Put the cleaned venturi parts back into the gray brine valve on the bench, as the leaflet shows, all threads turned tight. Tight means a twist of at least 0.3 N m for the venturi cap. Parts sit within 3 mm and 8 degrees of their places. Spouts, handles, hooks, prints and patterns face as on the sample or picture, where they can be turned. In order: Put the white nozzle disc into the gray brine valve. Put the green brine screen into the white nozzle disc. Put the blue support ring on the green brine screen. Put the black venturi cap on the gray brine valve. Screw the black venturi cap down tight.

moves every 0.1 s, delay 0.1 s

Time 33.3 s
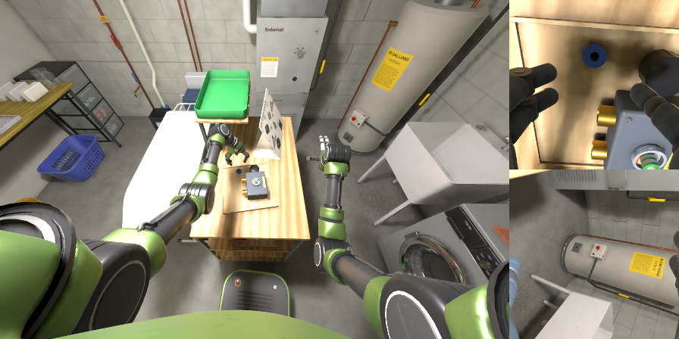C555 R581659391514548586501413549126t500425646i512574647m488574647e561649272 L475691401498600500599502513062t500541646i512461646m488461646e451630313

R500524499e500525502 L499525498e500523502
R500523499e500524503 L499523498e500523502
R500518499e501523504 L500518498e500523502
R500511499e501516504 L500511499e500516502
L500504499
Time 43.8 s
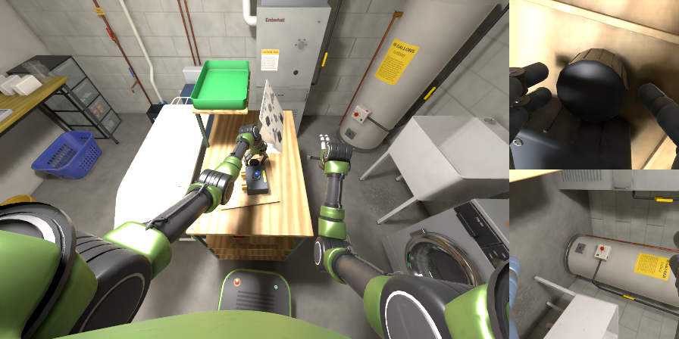C555 R582657391514548587501413549126t500425646i512574647m488574647e561648272 L499694402482598494594519529075t500547646i512454647m488456647e468620318

Lt500496500i500505500m500505500
Lt500496500m500505500
Lt500495500i500505500m500505500
Li500505500m500505500
Lt500495500i500505500m500505500
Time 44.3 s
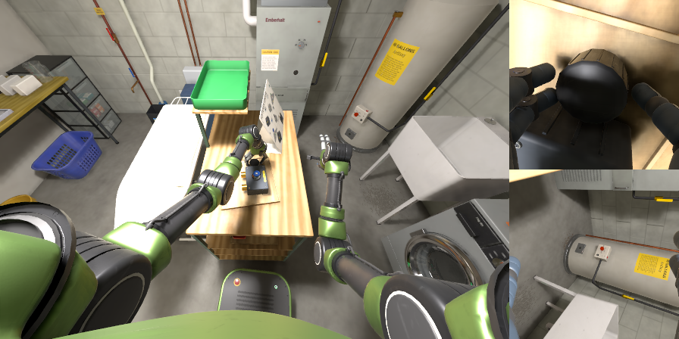C555 R582657391514548587501413549126t500425646i512574647m488574647e561648272 L499695402482598494594519529063t500541646i512460647m488463647e468620318

Lt500495500i500505500m500505500
Lt500495500i500505500m500505500
Lt500500499i500505500m500501500
Li500505500
Lt500494499i500504499m500504499
Lt500482497i500510498m500512498
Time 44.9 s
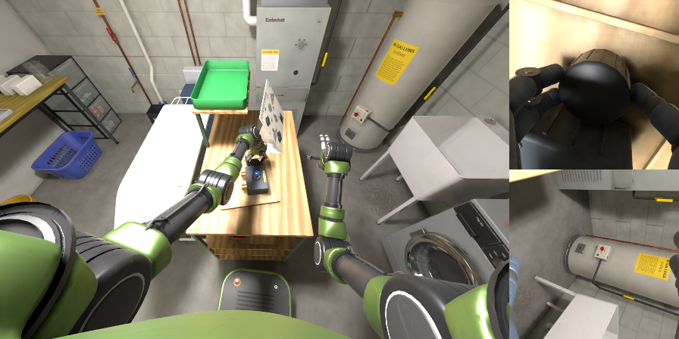C555 R582657391514548587501413549126t500425646i512574647m488574647e561648272 L499695402482598494594519529055t500539645i512467647m488466647e468620318

Lt500472492i500517495m500519495
R499495499e500496502 L500496499t500471491i500520494m500522494e501492503
R499489499e500490502 L500489499i500522494m500523494e501486503
R499481499e500482502 L500481499e501478503
R500475499e500476502 L499474498e501474502
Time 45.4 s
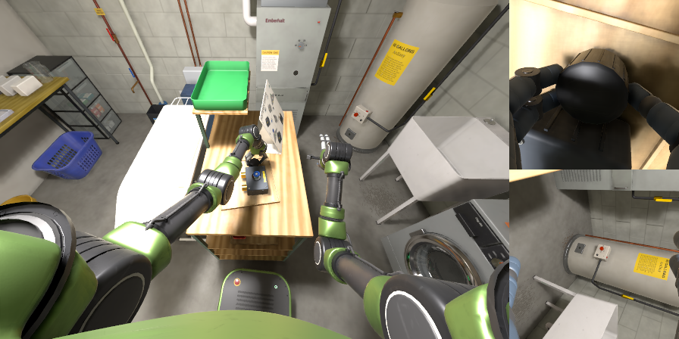C555 R581657391514548587501413549126t500425646i512574647m488574647e561649272 L499695402482598494594519529050t500534645i512467646m488467646e468621318

R500469498e501473503 L499468498e500472501
R500468498e501472504 L499468498e500472501
R499470499e500473503 L499470498e501471502
R499472499e500473503 L499472498e501471502
R499473499e500473502 L499472498e501471503
